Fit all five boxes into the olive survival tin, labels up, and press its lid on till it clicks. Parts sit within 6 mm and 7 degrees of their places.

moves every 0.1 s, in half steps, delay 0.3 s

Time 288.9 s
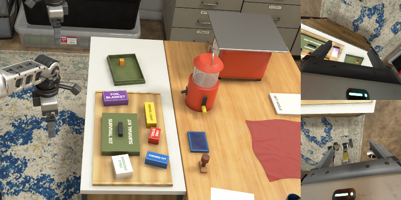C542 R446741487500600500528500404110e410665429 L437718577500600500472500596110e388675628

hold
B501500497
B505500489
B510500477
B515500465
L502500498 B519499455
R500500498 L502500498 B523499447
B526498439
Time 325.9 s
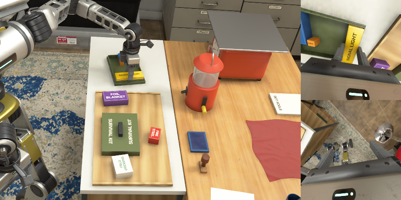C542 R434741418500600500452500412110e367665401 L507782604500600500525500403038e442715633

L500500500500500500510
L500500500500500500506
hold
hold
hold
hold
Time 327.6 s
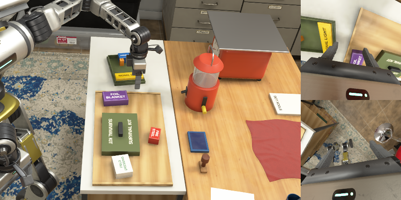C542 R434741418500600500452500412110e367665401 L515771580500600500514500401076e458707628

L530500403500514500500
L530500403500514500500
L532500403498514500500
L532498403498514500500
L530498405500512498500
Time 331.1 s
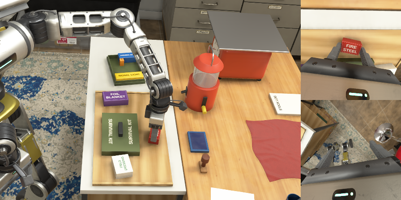C542 R434741418500600500452500412110e367665401 L534781521500600500485500401058e496699577

L489428530500498500500
L477442560500494500500
L466466587500490502500
L462486601500490502500
L460496603502490500500
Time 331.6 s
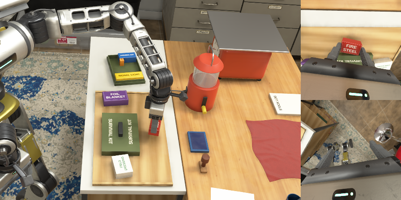C542 R434741418500600500452500412110e367665401 L533769524501600499486500401058e494694582

L460500603502490500500
L460500601500490502500
L460500601500490502500
L462500603500490500500
L462500603502490500500
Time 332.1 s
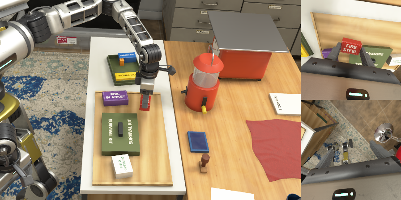C542 R434741418500600500452500412110e367665401 L522765550501600500495500400058e481696608

L460500601502490502500
L460500601500490502500e407548548
L462500603500490500500
L460502601502488500500
L460500603502488502500
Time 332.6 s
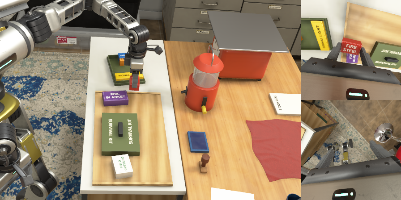C542 R434741418500600500452500412110e367665401 L511765578500600500505500400058e459705628

L462500603500490500500
L460502603500490500500e422526507
L460504601502490500500e432526501
L462508599502490500500e440518499
L466518587500492500500e450512497
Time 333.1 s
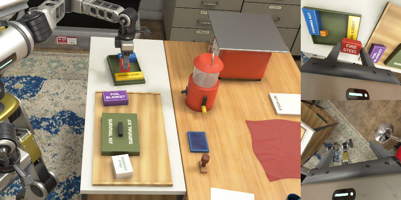C542 R434741418500600500452500412110e367664401 L500765606500600499515499401058e434716635

L473528570500492500500
L485530544502494500500
L492526520
hold
L500504500500498500500
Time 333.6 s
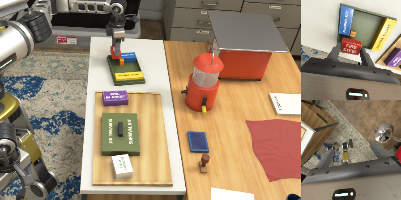C542 R434741418500600500452500412110e367664401 L490769630501600499523499403058e418721635

hold
hold
hold
hold
L502502498
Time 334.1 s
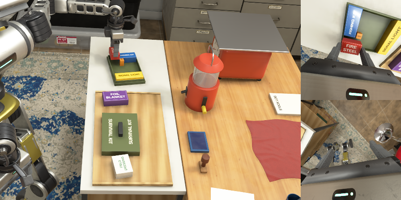C542 R434741418500600500452500412110e367664401 L489772633500600500525500403058e417721634

L504506498
L502510498
L500514498
L500520500
L500524502e500510498
L500526502
L500524502
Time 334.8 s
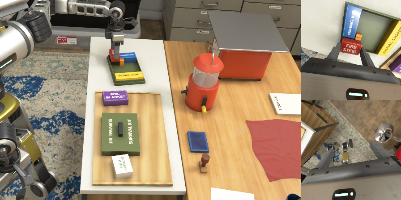C542 R434741418500600500452500412110e367664401 L490775633500600500525500403058e418721634

L498516502
L498510502
hold
L500502500
hold
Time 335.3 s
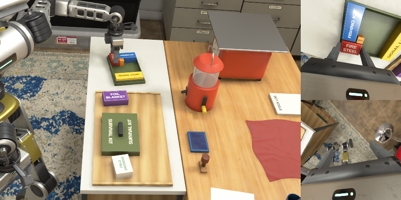C542 R434741418500600500452500412110e367665401 L490781633500600500525500403058e417723634

L500500500
L500500500500500500510
L500500500500500500506
hold
hold
hold
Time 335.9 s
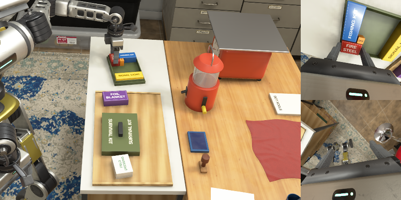C542 R434741418500600500452500412110e367665401 L490782633500600500525500403068e417723634

hold
L500486500
L500472494500500500512
L502460472500502500500e504498500
L505454444e512500500
L507464420e518496502
L506480406e528498502
